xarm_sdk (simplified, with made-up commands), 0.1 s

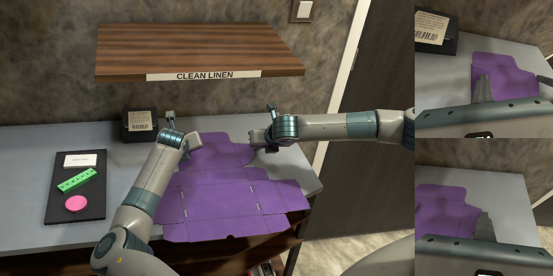R 811 -236 20, 66 -14 -74, -27 -96 -6, 0. L 864 -7 24, 60 -44 -67, -23 -90 38, 0. Base. Camera -70 409 827, 72 -37 -59, -42 -90 6
right.set_servo_cartesian([810.6, -236.3, 19.9, -175.1, -41.9, -19.0])
right.set_gripper_position(0)
left.set_servo_cartesian([863.8, -6.6, 24.1, 150.5, -39.4, 5.5])
left.set_gripper_position(0)
base.move(0.0, 0.0, 0.0)

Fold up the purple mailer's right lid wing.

right.set_servo_cartesian([816.3, -218.7, 36.1, -165.9, -41.1, -24.5])
right.set_gripper_position(1)
left.set_servo_cartesian([863.5, -6.9, 7.9, 151.7, -38.3, 4.7])
base.move(0.1, 0.1, 0.0)
